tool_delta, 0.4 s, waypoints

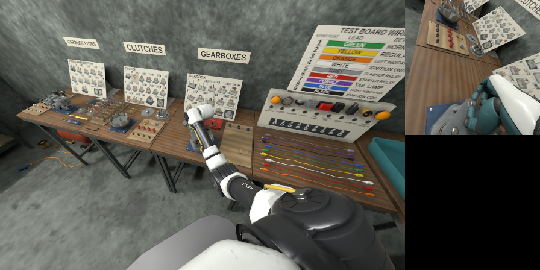R -62 580 591, 1 100 0, -61 0 80, 5, tips 18 31 106, 18 59 108, 7 43 74, -10 40 65, -21 39 59. Base. Head -29 46. Camera 688, 0 72 69, 100 0 0

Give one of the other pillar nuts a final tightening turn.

R500499499500501511495t503526485i506476482m500500495r500500496l501500496 B500500500
